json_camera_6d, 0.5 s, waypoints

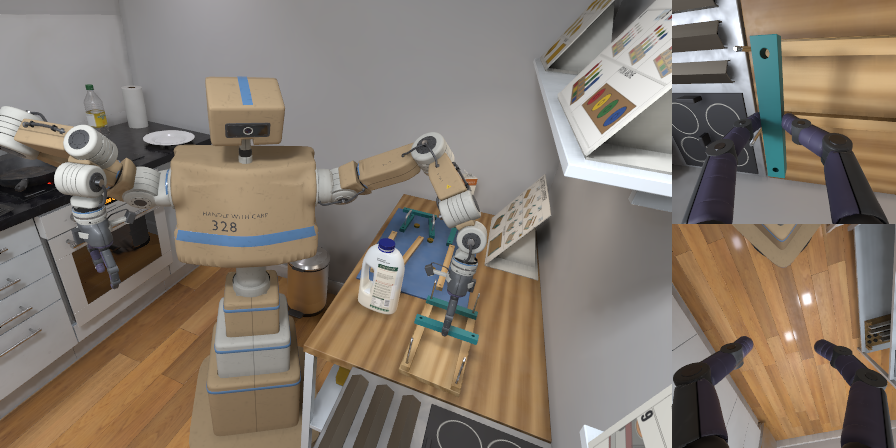R -526 117 886, -7 87 49, 74 38 -56, 62, tips 0 -40 146, 0 39 147. L 282 249 975, -15 93 33, 38 -25 89, 15, tips 0 4 147, 0 -27 153. Base. Camera 837, 7 -86 -50
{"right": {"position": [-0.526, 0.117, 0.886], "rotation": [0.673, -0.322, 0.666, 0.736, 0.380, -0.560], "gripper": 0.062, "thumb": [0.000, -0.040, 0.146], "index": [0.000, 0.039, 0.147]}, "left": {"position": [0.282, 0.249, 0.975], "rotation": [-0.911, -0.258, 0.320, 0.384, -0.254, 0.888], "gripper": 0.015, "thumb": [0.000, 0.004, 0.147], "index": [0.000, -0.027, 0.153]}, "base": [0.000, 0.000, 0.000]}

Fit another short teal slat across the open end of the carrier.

{"right": {"position": [-0.526, 0.117, 0.886], "rotation": [0.673, -0.322, 0.666, 0.736, 0.381, -0.560], "gripper": 0.062, "thumb": [0.000, -0.040, 0.146], "index": [0.000, 0.039, 0.147]}, "left": {"position": [0.270, 0.261, 0.960], "rotation": [-0.907, -0.267, 0.325, 0.393, -0.262, 0.882], "gripper": 0.001, "thumb": [0.000, -0.010, 0.140], "index": [0.000, 0.004, 0.144]}, "base": [0.000, 0.000, 0.000]}
